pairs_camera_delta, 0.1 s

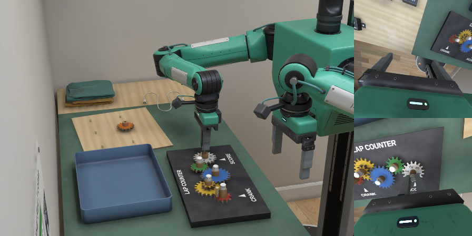R 88 84 1597, -1 91 41, -22 -41 89, 15. L 256 96 1149, 1 91 42, -33 -39 86, 110. Base. Camera 1630, -1 -91 -42

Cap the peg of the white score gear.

R: position x=-1 y=+4 z=+2 grip=-15 | L: position x=+0 y=+0 z=+0 rotation rx=-0.1 ry=+0.0 rz=+0.0
